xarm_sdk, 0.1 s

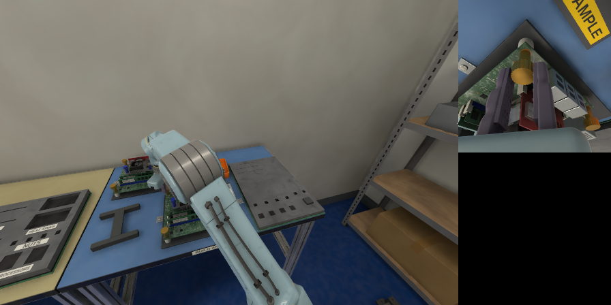R 585 262 47, 0 0 -100, 87 -49 0, 21. Camera 26 160 526, 82 -23 -53, -28 -96 0
arm.set_servo_cartesian([584.6, 262.2, 46.9, 179.8, 0.0, 60.8])
arm.set_gripper_position(251)

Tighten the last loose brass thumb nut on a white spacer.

arm.set_servo_cartesian([584.0, 260.3, 45.9, 179.8, 0.0, 48.3])
arm.set_gripper_position(0)
